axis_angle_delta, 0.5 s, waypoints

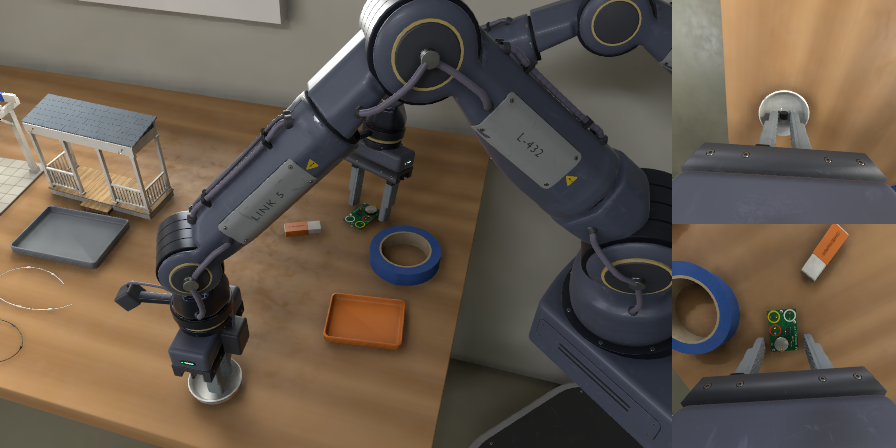R 471 276 17, -7 21 -98, 95 31 0, 56. L 280 636 22, 0 0 -100, 72 -70 0, 17. Camera -183 731 676, 65 -38 -66, -52 -86 -1

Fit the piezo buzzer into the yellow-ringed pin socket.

right position: -0.1 0.1 -0.5; rotation: 0.65 0.61 -0.46 0.2; gripper: 1.5
left position: 0.0 0.0 -0.4; rotation: 0.42 -0.72 -0.55 0.1; gripper: 0.0
